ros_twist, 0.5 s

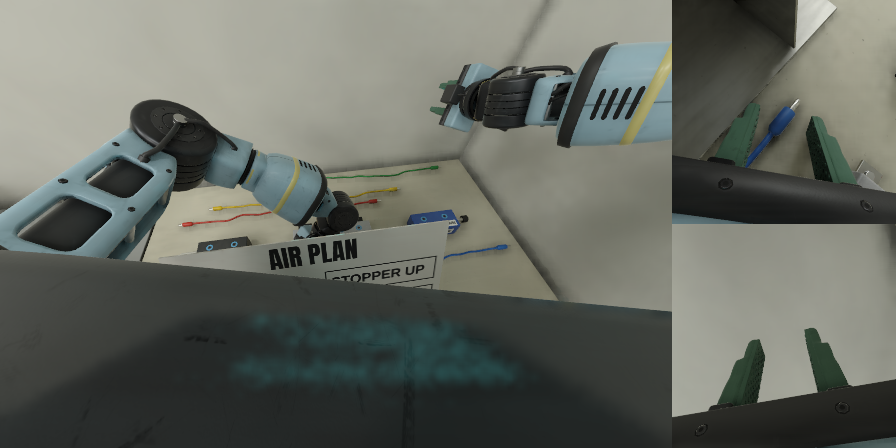R 666 -188 303, 88 23 -42, -46 21 -86, 39. L 307 125 21, -44 47 -77, 73 68 -1, 45. Base. Head 6 55. Camera 94 7 573, 56 6 -82, 10 -100 0

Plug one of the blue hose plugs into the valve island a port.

right_twist: {linear: {x: 0.000, y: 0.000, z: 0.000}, angular: {x: 0.00, y: 0.00, z: 0.00}}
right_gripper: {position: 0.039}
left_twist: {linear: {x: -0.001, y: 0.001, z: -0.007}, angular: {x: -0.01, y: 0.00, z: -0.01}}
left_gripper: {position: 0.002}
cmd_vel: {linear: {x: 0.000, y: 0.000}, angular: {z: 0.000}}
head: {pan: 0.00, tilt: 0.00}
